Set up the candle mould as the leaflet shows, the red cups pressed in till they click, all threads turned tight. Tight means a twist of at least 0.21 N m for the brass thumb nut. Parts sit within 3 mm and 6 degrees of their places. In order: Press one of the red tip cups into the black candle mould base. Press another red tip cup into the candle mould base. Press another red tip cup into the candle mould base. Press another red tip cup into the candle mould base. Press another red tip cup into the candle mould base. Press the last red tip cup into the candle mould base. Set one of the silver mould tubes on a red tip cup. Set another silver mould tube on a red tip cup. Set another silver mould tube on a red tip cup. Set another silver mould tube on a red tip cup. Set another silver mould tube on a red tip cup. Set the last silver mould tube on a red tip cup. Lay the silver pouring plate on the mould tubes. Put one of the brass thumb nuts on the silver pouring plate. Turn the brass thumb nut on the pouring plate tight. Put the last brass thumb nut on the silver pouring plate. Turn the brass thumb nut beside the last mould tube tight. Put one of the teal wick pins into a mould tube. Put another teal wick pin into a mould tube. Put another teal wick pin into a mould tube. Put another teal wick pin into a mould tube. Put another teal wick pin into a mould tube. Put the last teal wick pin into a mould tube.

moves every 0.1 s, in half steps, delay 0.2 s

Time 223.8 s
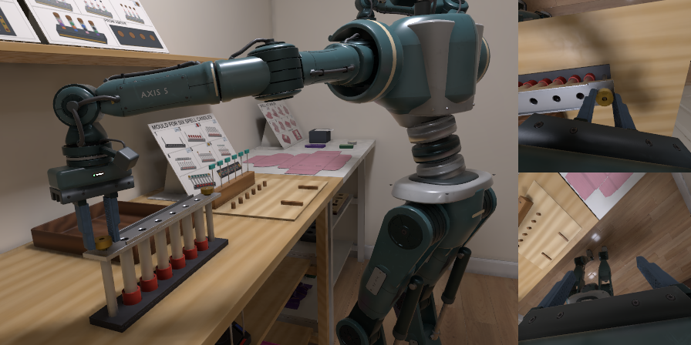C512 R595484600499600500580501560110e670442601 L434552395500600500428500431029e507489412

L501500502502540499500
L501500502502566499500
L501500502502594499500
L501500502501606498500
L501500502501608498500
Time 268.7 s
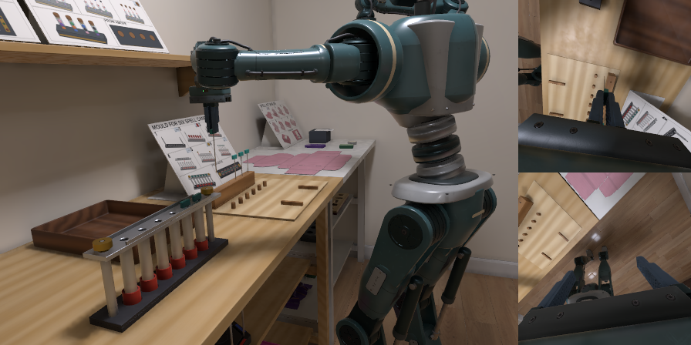C512 R595485600499600500580501560110e670442601 L466524523500600501408500539007e481483450

L485476402
L483476403
L482474401
L484476400498500501500
L484482400
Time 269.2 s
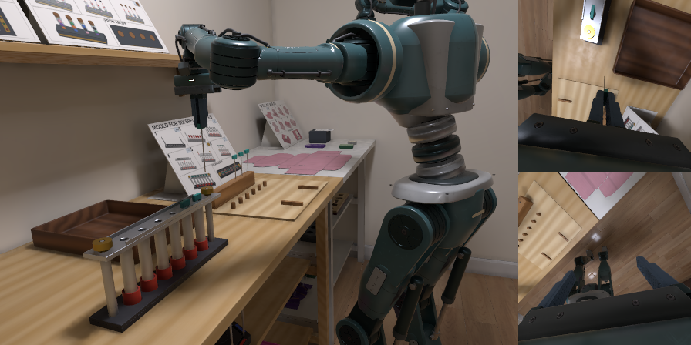C512 R595485600499600500580501560110e670442601 L462517496500600501408500539007e491483429

Re498500501 L484488400e542514454
L484494398e543510456
Re498500501 L484500398499502498500e549490456
L484502398e554474458
L484500400498500501500e553464463
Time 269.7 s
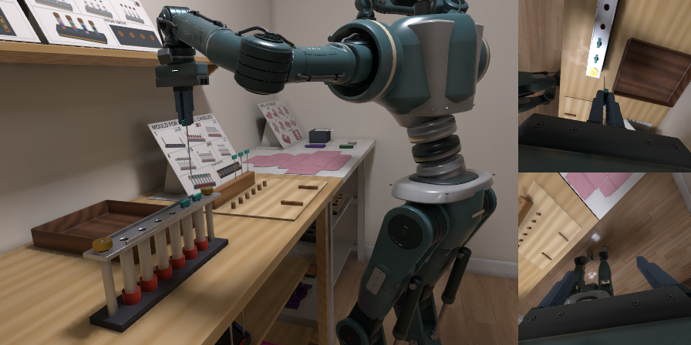C512 R595484600499600500580501560110e670442601 L457513468500600501408500539007e504485414

L485502404e551452470
L486506414e540460479
L490518440e526480488
L494532466e518498490
L498532486
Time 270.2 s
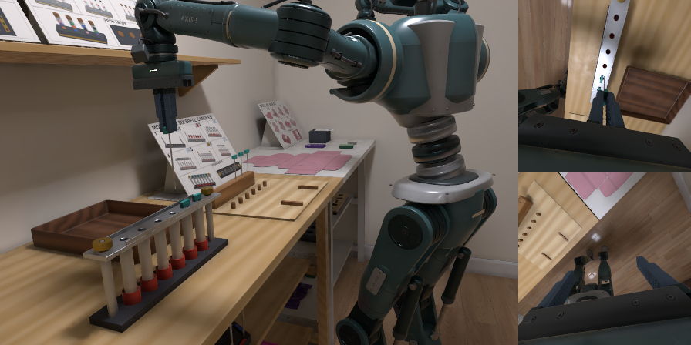C512 R595485600499600500580501560110e670442601 L454514441501600500408500540007e518475405

L499522496
L500510500
hold
hold
L498522501502502501500
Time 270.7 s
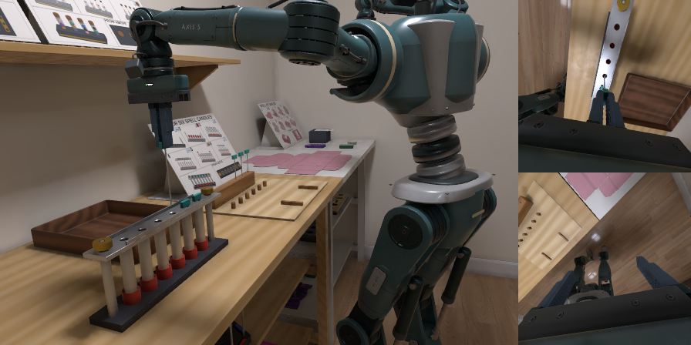C512 R595485600499600500580501560110e670442602 L453520436500600500408500540007e520475404

L498546501504502501500
L499564498
L500576500
L500578500
L500576500
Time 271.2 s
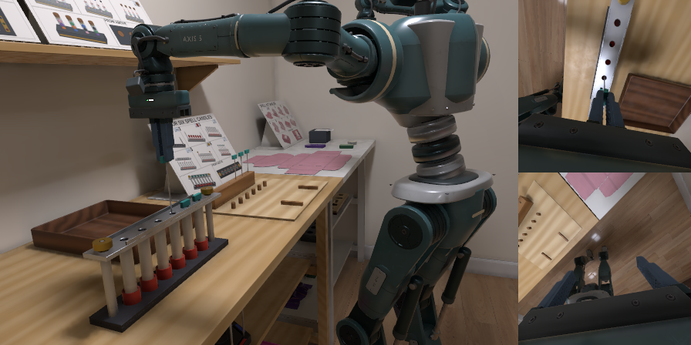C512 R595485600499600500580501560110e670442602 L452529436500600502409499541007e521476403

L500562500
L500548500
L500534500
L500526500
L500524500
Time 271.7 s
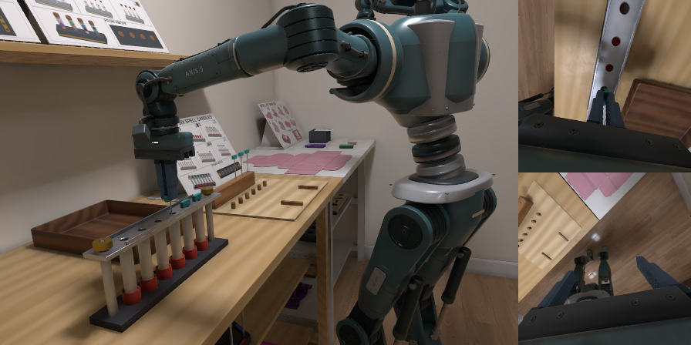C512 R595485600499600500580501560110e670442601 L452548436500600502409499541007e519477404

L500522500e496510501
L500512500
hold
hold
L500502500500500500510
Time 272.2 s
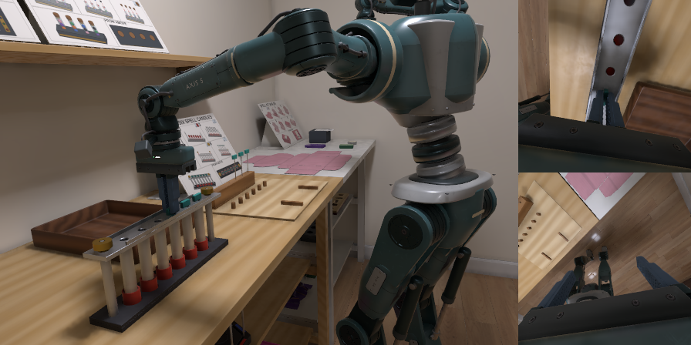C512 R595485600499600500580501560110e670442601 L452554436500600502409499540007e518479404

L500502500500500500507
L500500500
hold
L502486508500500500510
L504464520
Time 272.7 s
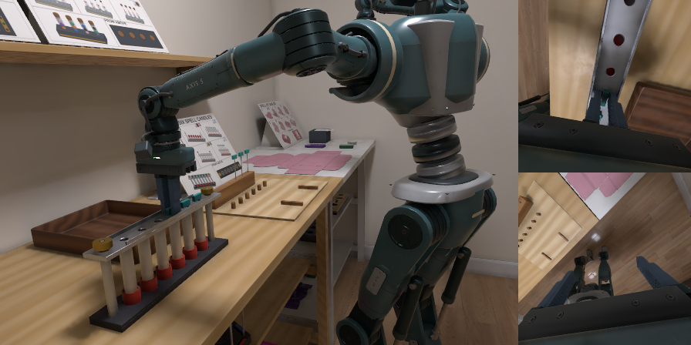C512 R595485600499600500580501560110e670442602 L452554436500600502409499540014e518479404

L510460545
L514478581
L517492604500500500511
L520496607
L521496604
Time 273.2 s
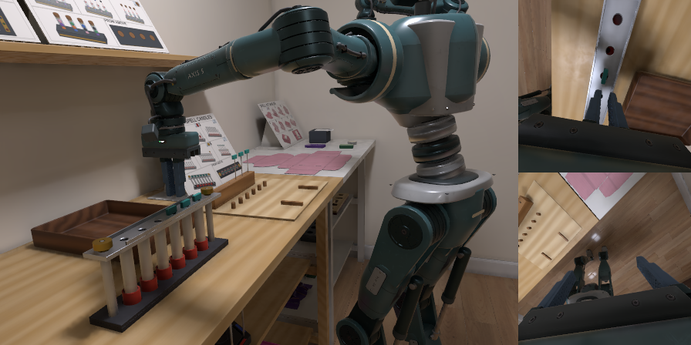C512 R595484600499600500580501560110e670442601 L454547447500600502409499540014e517478405

L520496605
L518496607
L520496607
L521496609500500500500
L520496607
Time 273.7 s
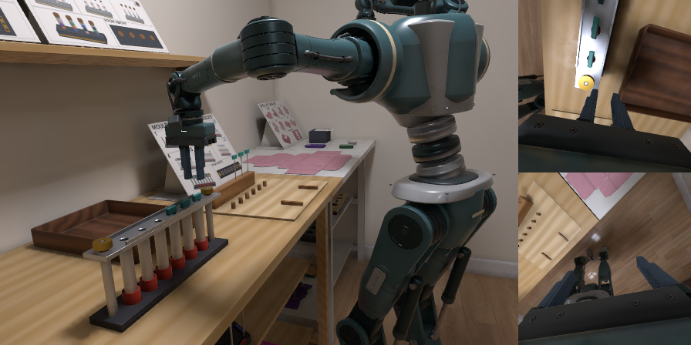C512 R595485600499600500580501560110e670442601 L460546476500600501409499540025e503480415

L520496607500498500500
L518496605
L520496605
L520496607e459514590
L520496607500500500503e464504595
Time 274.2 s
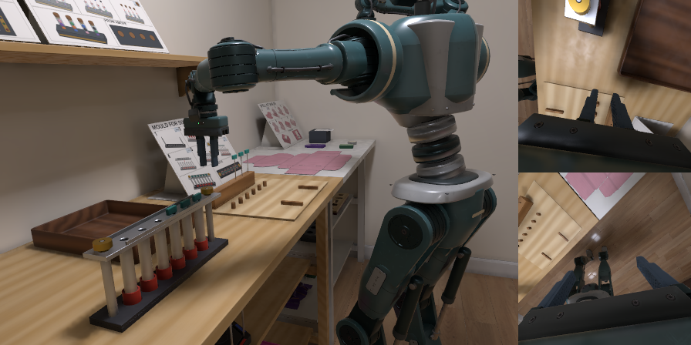C512 R595485600499600500580501560110e670442601 L465545506500600501408500540025e488486434

L518494607e472506599
L520496605
L520498605
L520496607
L520494607
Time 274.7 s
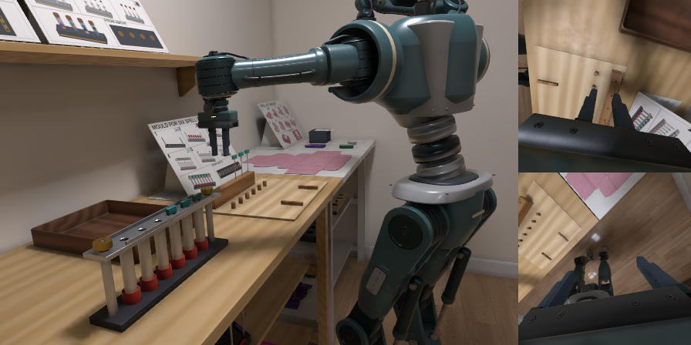C512 R595485600499600500580501560110e670442601 L470543536500600500408500540028e478489461

L520494605
L518496599
L516504585501498502500
L511516564e519502561
L507524536500500500500e512502534
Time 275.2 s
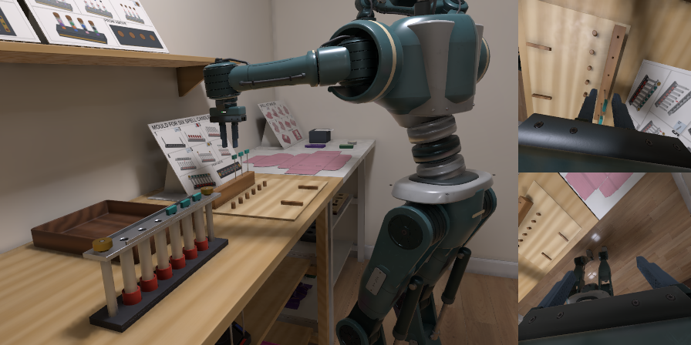C512 R595485600499600500580501560110e670442601 L476542565500600500408500540028e480490490

L502522514
L501516502
L500508500
hold
hold
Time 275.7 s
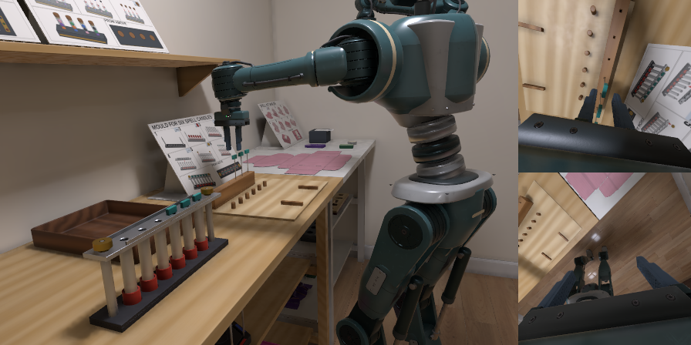C512 R595485600499600500580501560110e670442601 L477547574500600500408500539028e483491499

L499512498
L499524498500500500489
L500526500
L501522502
L500512500
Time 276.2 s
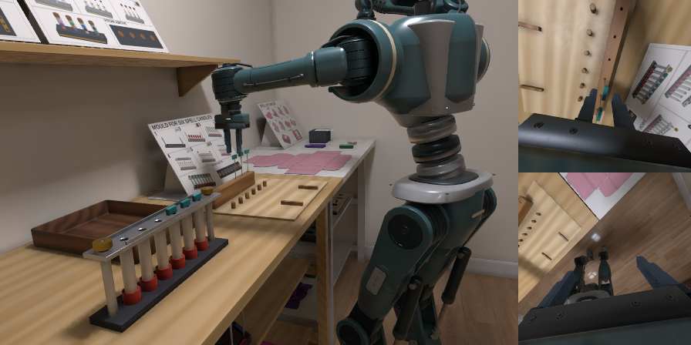C512 R595485600499600500580501560110e670442602 L477550574500600500408500539028e483493499

hold
L500500500
L500500500500500500483
hold
hold
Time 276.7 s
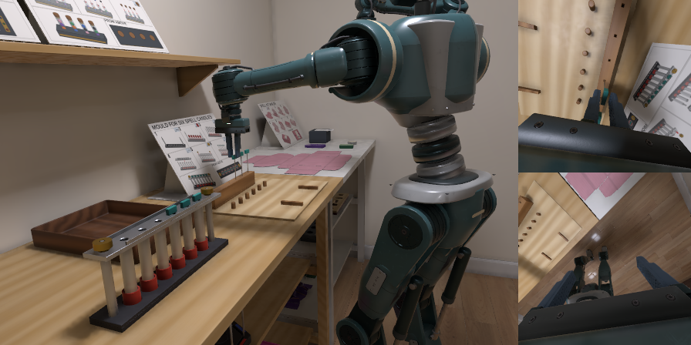C512 R595485600499600500580501560110e670442602 L477553574500600500408500539017e483494499

hold
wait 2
L500468500
L500434500
L498414492
L495412476
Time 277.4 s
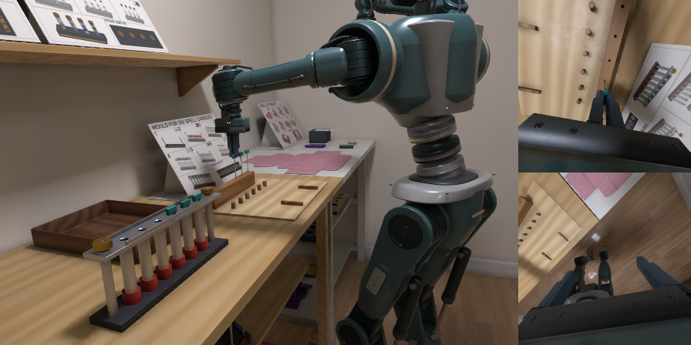C512 R595485600499600500580501560110e670442601 L477550574500600500408500539007e483493499

L487434445e482468447
L482462415
L480476401
L480478400
L480480401
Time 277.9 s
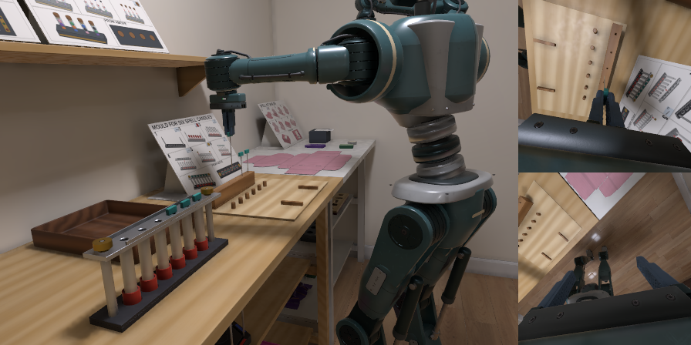C512 R595485600499600500580501560110e670442602 L475531563500600500408499539007e479485488

L480480400
L478478402
L478478400
L480478400
L480478401
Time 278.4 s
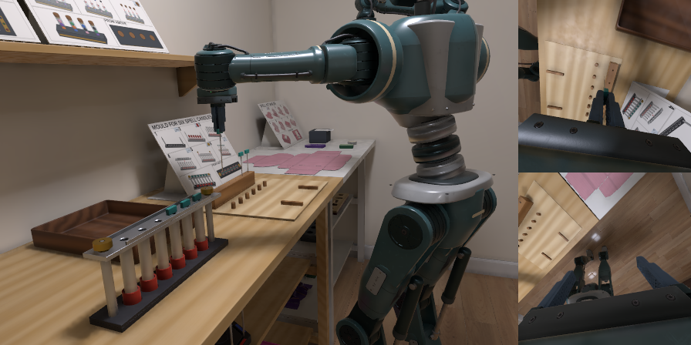C512 R595485600499600500580501560110e670442601 L469525535500600500408500539007e478484461

L480478401
L479478404
L478478402
L480478401
L480478401
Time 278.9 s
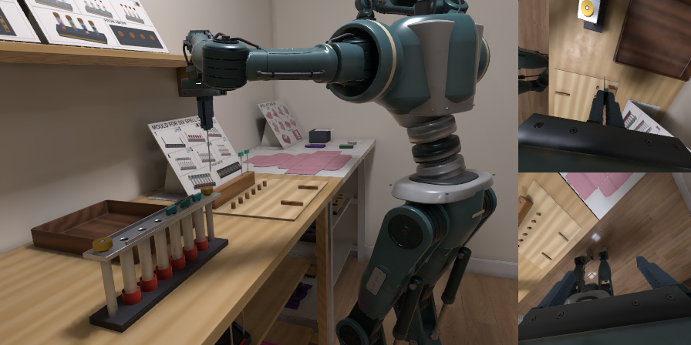C512 R595485600499600500580501560110e670442601 L464519507500600500408500539007e486483437

L478478400
L478482402498502501500e541504448
L480488400e542508452
L480494400e545504455
L480500400e550488458
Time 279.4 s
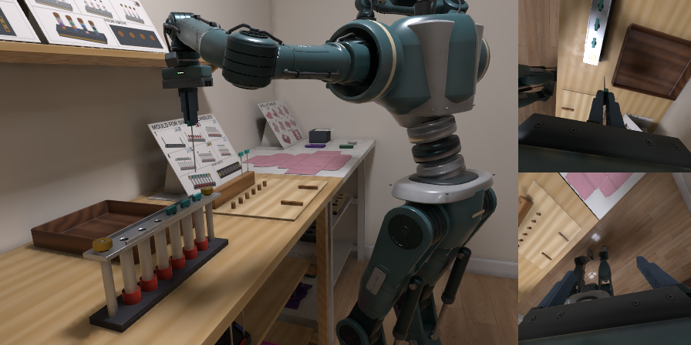C512 R595485600499600500580501560110e670442601 L458513479500600500408500540007e498483420

Re500496500 L479502398e550472459
L479500398e548460466
L478500400500500500500e546450473
L478500402e540460479
L479500404e529480485
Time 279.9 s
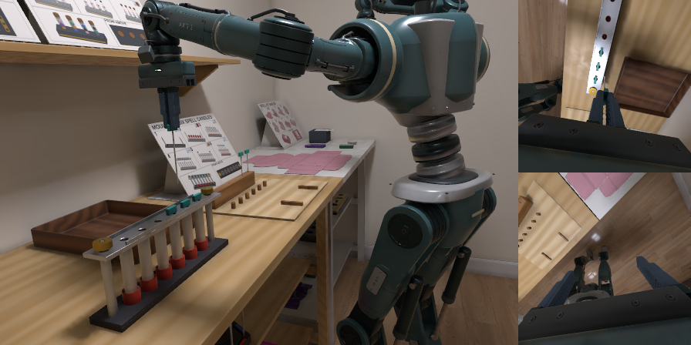C512 R595485600499600500580501560110e670442601 L453513451500600500408500540007e512479408

L482506414
L488522441
L494532466
L498530486
L499522496
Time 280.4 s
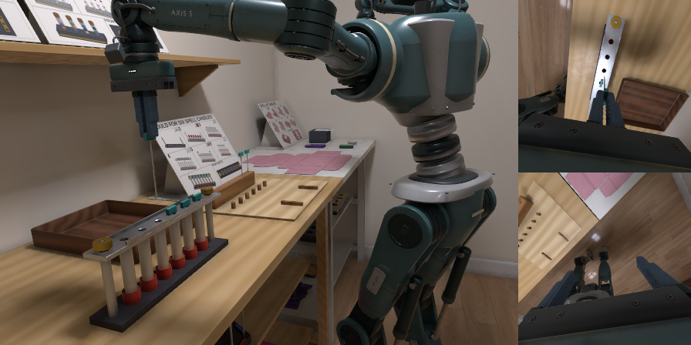C512 R595485600499600500580501560110e670441601 L448515427500600501408500540007e519473405

hold
L501502502
hold
hold
L501522502502502499500
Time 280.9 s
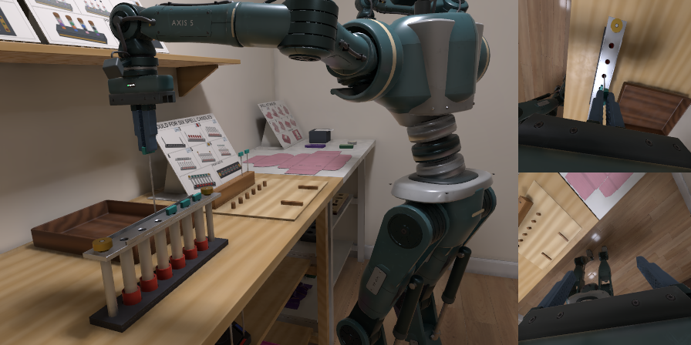C512 R595485600499600500580501560110e670441601 L448520426500600500408500540007e520474404

L501546504
L501564502
L502576499
L502580499502500499500
L500576500
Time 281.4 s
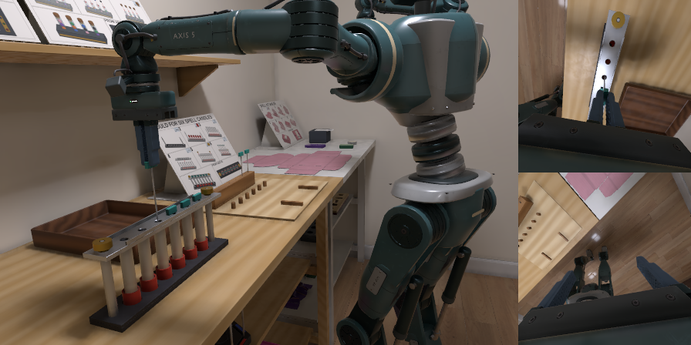C512 R595485600499600500580501560110e670441601 L448529426500600501409500541007e520475404

L500562500500500500500
L500548500
L500534500
L500528500
L501524502
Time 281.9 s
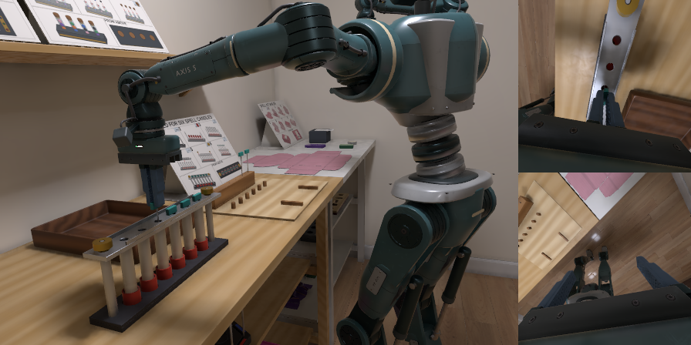C512 R595485600499600500580501560110e670441601 L448548426500600501409500541007e519477404

L501520502
L502512499
hold
hold
L499502498
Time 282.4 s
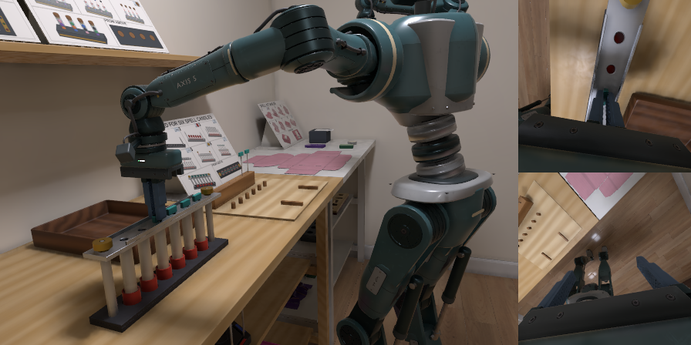C512 R595485600499600500580501560110e670441601 L448553426500600501409499541007e518478405

L501500496
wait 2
L500500500
hold
L500500500500500500510
L500500500500500500507
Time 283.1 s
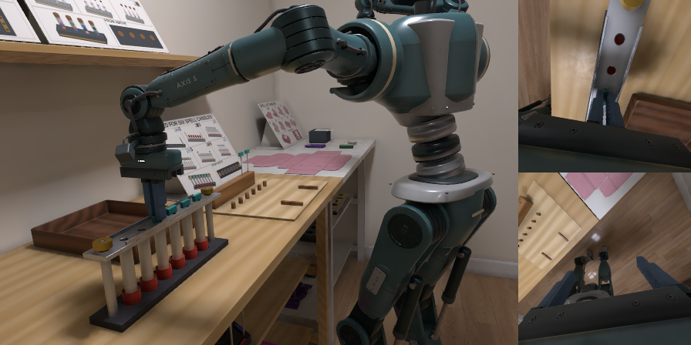C512 R595485600499600500580501560110e670441601 L448553426500600501409500541007e518478405

hold
hold
L499496502500500500510
L502478514
L507462531e507502496
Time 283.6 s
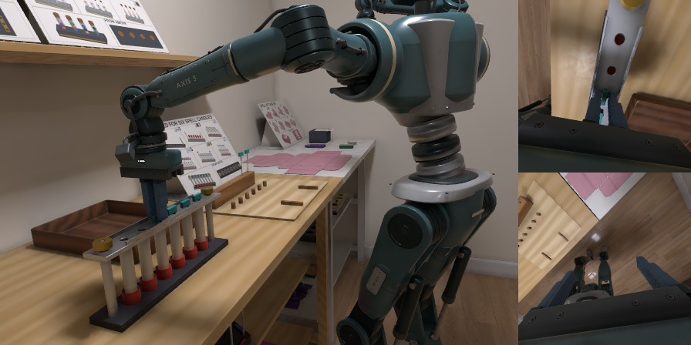C512 R595485600499600500580501560110e670441601 L448553426500600501409500541014e518478405

L515470562
L520488592
L524496606
L524496606
L525496608
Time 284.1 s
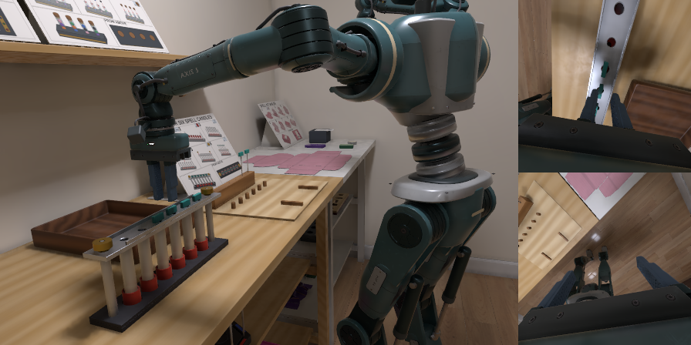C512 R595484600499600500580501560110e671441602 L451547439500600501409500541024e517477405

L525498608
L524498606
L524496606e452520540
L523496604
L522496606
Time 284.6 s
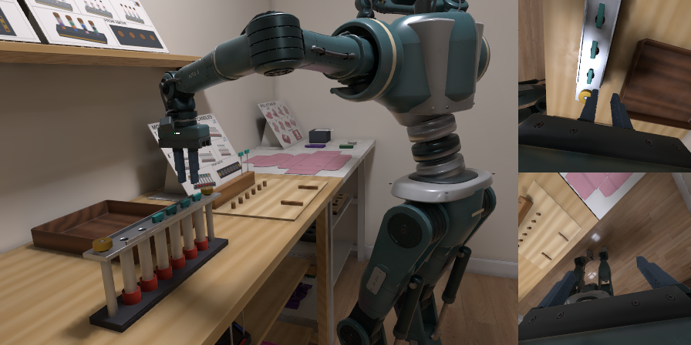C512 R595485600499600500580501560110e670441602 L457546469500600501409500541024e506479412

L524498606500498500500
L524496606500498500503
L524496606500500500500
L524496606
L524496606
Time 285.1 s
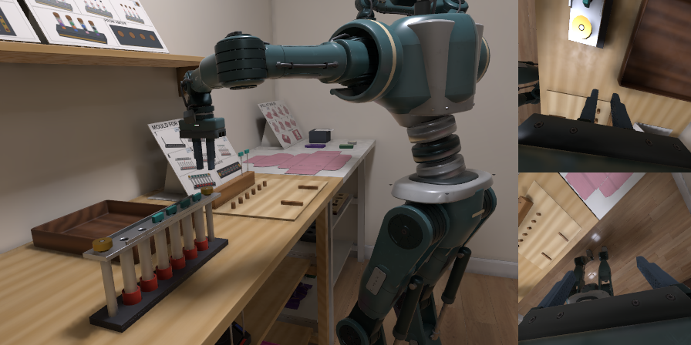C512 R595484600499600500580501560110e670442601 L464545498501600500408500540026e491484428

L521496604
L524498606
L524498606e476506599
L524496606
L524494606
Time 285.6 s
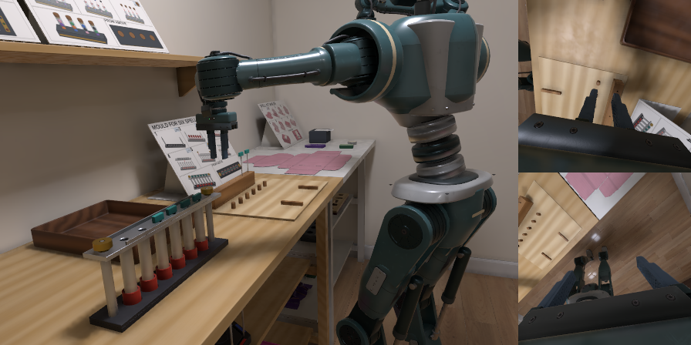C512 R595484600499600500580501560110e670442601 L470544528501600500408501540027e480490453

L524496606
L524496606500498500500
L524496606
L523496604501500502500
L523498602
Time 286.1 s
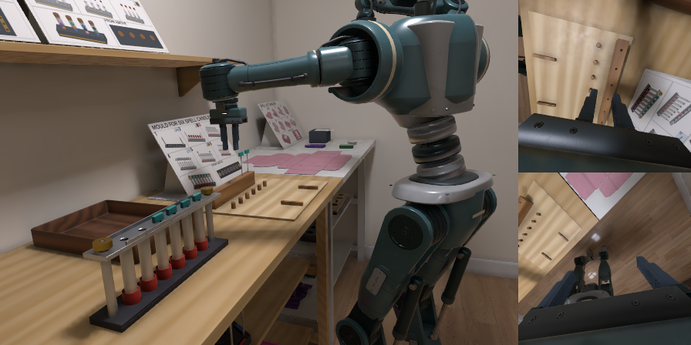C512 R595484600499600500580501560110e670442601 L477543557501600500408501539027e478491482

L522500594
L516510573
L509520550
L503526524
L502522506
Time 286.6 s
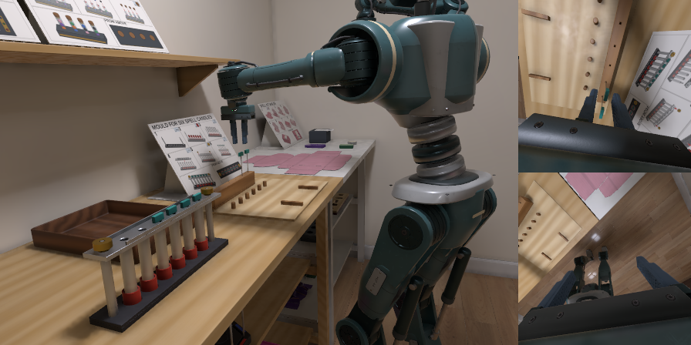C512 R595485600499600500580501560110e670442601 L483543583500600499408501539027e487491508

L499512498
hold
L500500500
hold
L500504500500500500490
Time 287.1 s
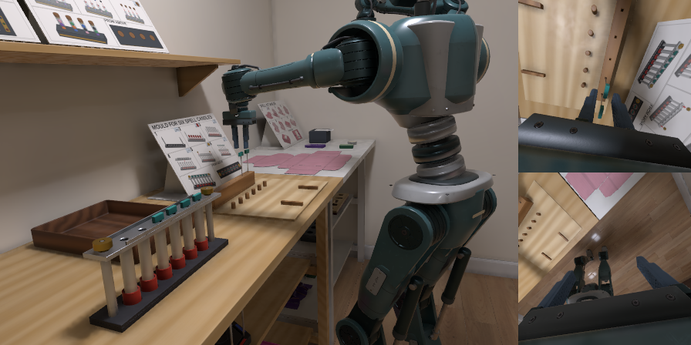C512 R595485600499600500580501560110e670442601 L483547586500600500408500539027e488493511

L496520499e500500500
L494534500
L496524501
hold
hold
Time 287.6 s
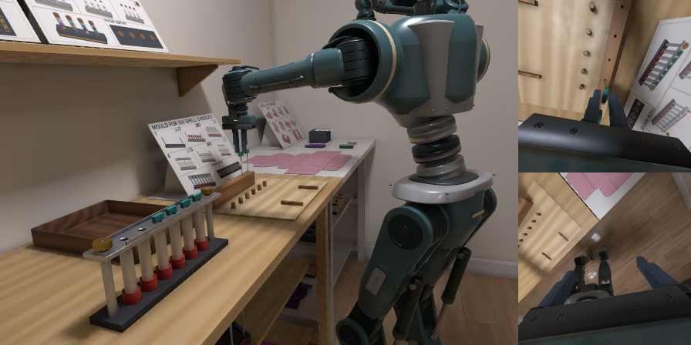C512 R595485600499600500580501560110e670442601 L483552586500600500408500539017e489494511

L499500498500500500483
hold
hold
hold
hold
hold
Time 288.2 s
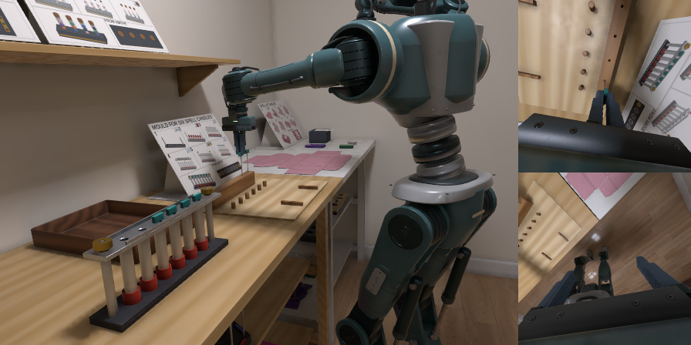C512 R595485600499600500580501560110e670442601 L482552586500600500408500539007e489495511

L500466500
L499430498
L496412487
L493414469
L485436436
L478466408
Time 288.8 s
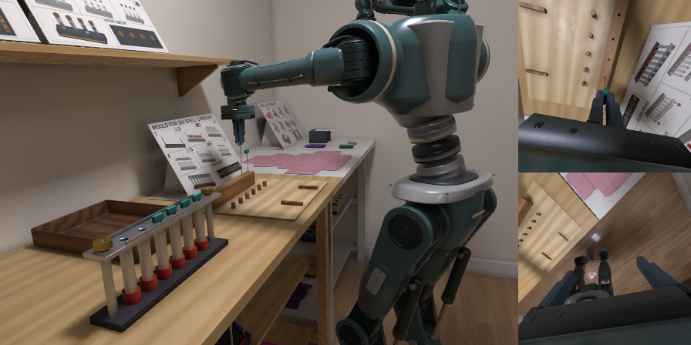C512 R595485600499600500580501560110e670442601 L482540585500600500408500540007e487489510

L475480397e465492398
L476480394e472488396
L476480394
L475480392
L476482394
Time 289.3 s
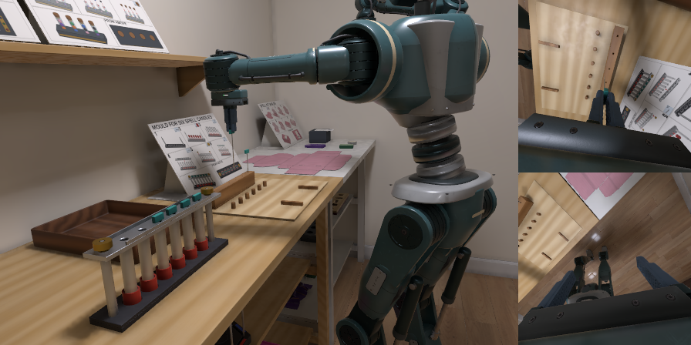C512 R595484600499600500580501560110e670442601 L477529561500600500408500539007e479485487

L475482397
L475480397
L477480396
L476478394
L474478395
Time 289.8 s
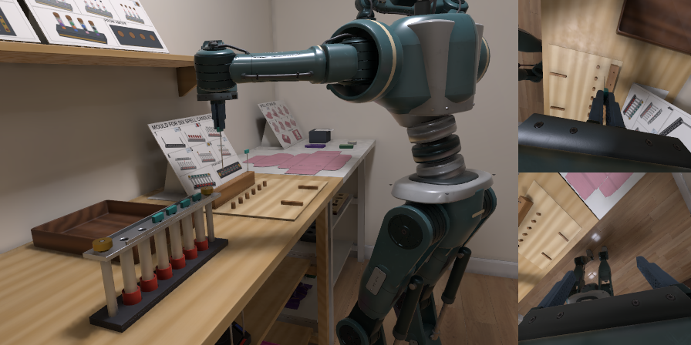C512 R595485600499600500580501560110e670442601 L470523532500600500408500540007e479484458

L474480395
L477480396
L477480396
L475480397
L474480395498500501500
